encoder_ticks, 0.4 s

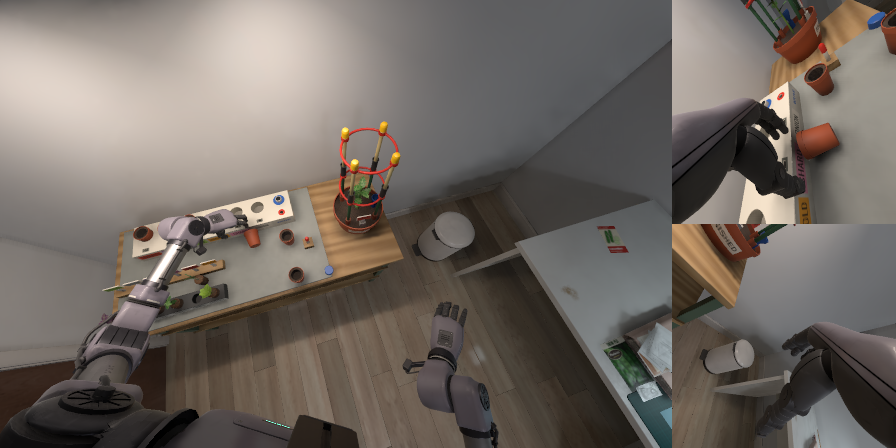R joints -43 22 133 150 47 -160, 281 -314 171, 24 -51 -83, 97 11 21, 96, tips 15 -12 123, 26 105 124, 5 106 125, -16 106 122, -40 102 103. L joints -4 40 87 66 -52 -54, 440 469 114, 10 8 -99, -77 64 -2, 68, tips 15 -5 125, 24 -88 126, 5 -88 126, -11 -40 66, -27 -38 59. Torso joints 674. Base. Camera 217 14 924, 39 9 -92, 23 -97 0
1561,2295,3561,3755,2584,226,96,15,-12,123,26,105,124,5,106,125,-16,106,122,-40,102,103,2002,2503,3035,2793,1456,1431,68,15,-5,125,24,-88,126,5,-88,126,-11,-40,66,-27,-38,59,674,0,0,2048

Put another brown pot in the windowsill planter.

1561,2295,3561,3755,2584,226,96,15,-12,123,26,105,124,5,106,125,-16,106,122,-40,102,103,2027,2447,3048,2780,1371,1311,69,15,-5,125,24,-87,126,5,-89,126,-11,-40,66,-27,-37,59,674,0,0,2048
